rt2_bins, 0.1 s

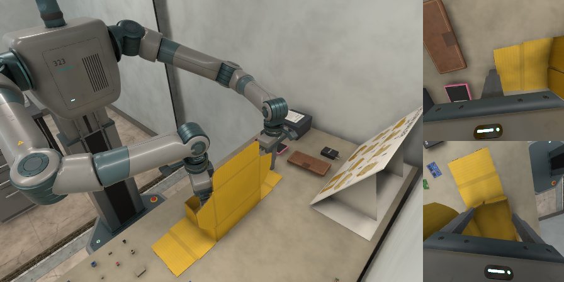R 633 30 81, -4 2 -100, -86 51 4, 112. L 668 374 12, 0 1 -100, -6 -100 -1, 0. Base. Camera 1050 -301 715, -58 56 -60, 73 68 -8

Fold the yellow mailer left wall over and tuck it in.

0 128 128 128 128 128 128 33 128 127 130 124 129 129 255 128 128 128
